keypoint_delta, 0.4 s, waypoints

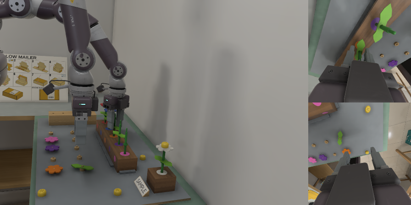R -185 316 776, 0 100 0, 29 0 -96, 66. L -121 383 1089, 0 100 0, -69 0 -72, 33. Base. Camera 491, 2 25 97, 100 -10 0

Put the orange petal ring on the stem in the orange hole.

R469535522526500499477500501 L499447501 B500500500
